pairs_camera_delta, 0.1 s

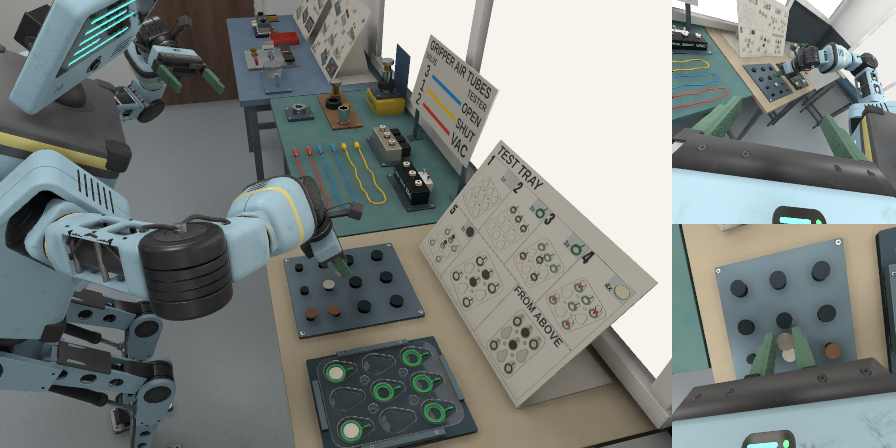R 14 87 970, 41 63 66, 27 61 -75, 24. L -314 -313 1082, 65 70 -31, -59 19 -79, 110. Base. Camera 735, 0 -78 -63

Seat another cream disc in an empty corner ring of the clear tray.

R: position x=+31 y=+26 z=-38 rotation rx=-0.5 ry=+2.4 rz=+1.9 grip=-6 | L: position x=+0 y=+0 z=+0
